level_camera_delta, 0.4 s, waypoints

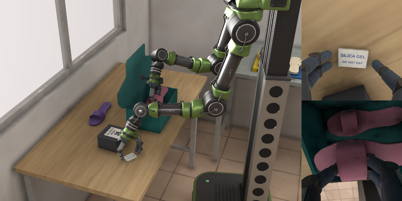R 17 1106 1860, 1 100 0, 37 0 93, 14, tips 0 -18 144, 12 12 145, -12 14 145. L -106 1229 1545, 1 100 0, -80 1 -59, 74, tips 0 46 145, 12 -45 146, -12 -45 147. Base. Camera 1255, 0 51 86, 100 0 0

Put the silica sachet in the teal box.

R514589493500500500486t500508497i500492497m500495498 L500513500500500500501t500500500i500500500m500500500 B500500500
